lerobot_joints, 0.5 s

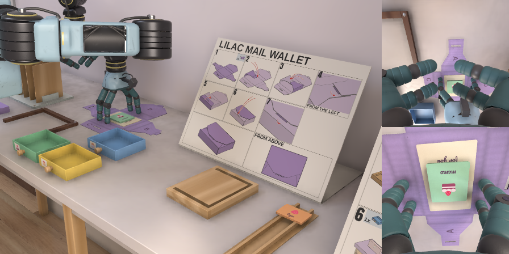R joints 86 34 -100 107 83 -79 -103, 424 -87 16, 0 0 -100, -100 6 0, 98, tips 19 -59 132, 19 55 133, -19 57 133, -19 -56 133. L joints 140 13 -134 112 -46 55 62, 391 53 132, 0 1 -100, 100 -5 0, 20, tips 19 18 109, 19 -18 109, -19 -18 109, -19 18 109. Torso joints 610. Base. Camera -409 -1157 521, 68 63 -38, 68 -73 0
{"right_j1.pos": 85.8, "right_j2.pos": 33.9, "right_j3.pos": -99.7, "right_j4.pos": 106.8, "right_j5.pos": 83.1, "right_j6.pos": -79.4, "right_j7.pos": -102.9, "right_grip.pos": 88, "right_thumb_x.pos": 18.6, "right_thumb_y.pos": -59.4, "right_thumb_z.pos": 132.3, "right_index_x.pos": 18.6, "right_index_y.pos": 54.9, "right_index_z.pos": 133.3, "right_middle_x.pos": -18.6, "right_middle_y.pos": 56.9, "right_middle_z.pos": 133.2, "right_ring_x.pos": -18.6, "right_ring_y.pos": -55.8, "right_ring_z.pos": 133.3, "left_j1.pos": 140.1, "left_j2.pos": 12.8, "left_j3.pos": -133.8, "left_j4.pos": 112.4, "left_j5.pos": -45.8, "left_j6.pos": 54.6, "left_j7.pos": 61.8, "left_grip.pos": 18, "left_thumb_x.pos": 18.6, "left_thumb_y.pos": 18.2, "left_thumb_z.pos": 109.0, "left_index_x.pos": 18.6, "left_index_y.pos": -17.7, "left_index_z.pos": 109.0, "left_middle_x.pos": -18.6, "left_middle_y.pos": -17.9, "left_middle_z.pos": 109.0, "left_ring_x.pos": -18.6, "left_ring_y.pos": 18.0, "left_ring_z.pos": 109.0, "t1.pos": 610.2, "forward.pos": 0.0, "left.pos": 0.0, "turn_left.pos": 0.0}

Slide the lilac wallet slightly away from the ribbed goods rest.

{"right_j1.pos": 85.3, "right_j2.pos": 31.1, "right_j3.pos": -100.4, "right_j4.pos": 104.6, "right_j5.pos": 82.8, "right_j6.pos": -78.6, "right_j7.pos": -99.0, "right_grip.pos": 95, "right_thumb_x.pos": 18.6, "right_thumb_y.pos": -61.3, "right_thumb_z.pos": 131.5, "right_index_x.pos": 18.6, "right_index_y.pos": 61.3, "right_index_z.pos": 131.4, "right_middle_x.pos": -18.6, "right_middle_y.pos": 61.1, "right_middle_z.pos": 131.9, "right_ring_x.pos": -18.6, "right_ring_y.pos": -60.9, "right_ring_z.pos": 131.3, "left_j1.pos": 139.8, "left_j2.pos": 12.6, "left_j3.pos": -134.1, "left_j4.pos": 112.4, "left_j5.pos": -46.0, "left_j6.pos": 54.3, "left_j7.pos": 61.9, "left_grip.pos": 18, "left_thumb_x.pos": 18.6, "left_thumb_y.pos": 18.4, "left_thumb_z.pos": 108.9, "left_index_x.pos": 18.6, "left_index_y.pos": -17.9, "left_index_z.pos": 108.8, "left_middle_x.pos": -18.6, "left_middle_y.pos": -18.1, "left_middle_z.pos": 108.8, "left_ring_x.pos": -18.6, "left_ring_y.pos": 18.2, "left_ring_z.pos": 108.8, "t1.pos": 613.0, "forward.pos": -0.1, "left.pos": 0.0, "turn_left.pos": 0.0}
